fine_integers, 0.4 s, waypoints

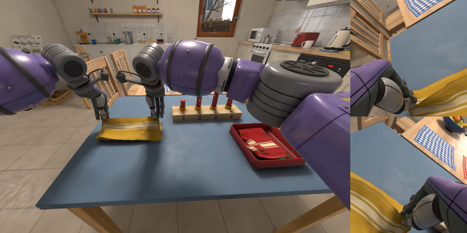R 635 57 64, -19 -1 -98, 98 1 -19, 0, tips 15 43 125, 24 51 126, 3 48 125, -13 47 121. L 639 252 65, -19 -4 -98, -96 -20 20, 0, tips 12 -44 124, 22 -48 125, 4 -50 126, -12 -47 121. Base. Camera 234 -4 339, 82 -4 -57, -5 -100 0
63546,5728,6444,-21134,-21287,2124,0,1521,4347,12454,2368,5101,12594,329,4807,12499,-1265,4681,12136,63860,25244,6503,23159,-18794,-1884,0,1241,-4411,12406,2162,-4834,12503,367,-5022,12620,-1235,-4685,12143,0,0,0

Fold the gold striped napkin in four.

65179,5724,5144,-20987,-21138,2378,0,1701,6411,11590,2014,3806,12056,435,4213,12178,-1261,4728,12108,65668,25224,5107,23308,-18122,-2062,43,1775,-6471,11498,1919,-3682,11957,440,-4243,12155,-1235,-4678,12143,-7,-1,0
